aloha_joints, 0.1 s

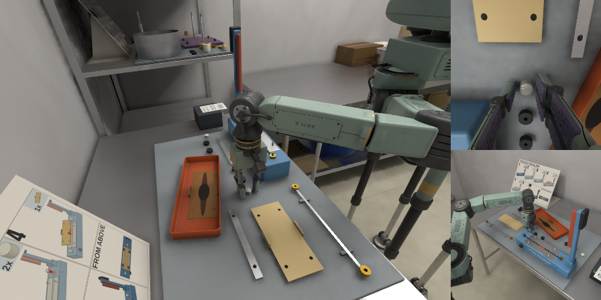R joints -73 100 85 99 79 94 -133, 700 196 831, 0 0 -100, 96 27 0, 31. Torso joints 562. Base. Camera 749 674 1281, 2 -84 -55, -100 2 -6
[-1.270, 1.748, 1.477, 1.726, 1.382, 1.635, -2.314, 0.26, 0.562, 0.000, 0.000, 0.000]

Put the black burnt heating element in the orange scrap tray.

[-1.268, 1.765, 1.453, 1.717, 1.362, 1.657, -2.253, 0.26, 0.562, 0.000, 0.000, 0.000]
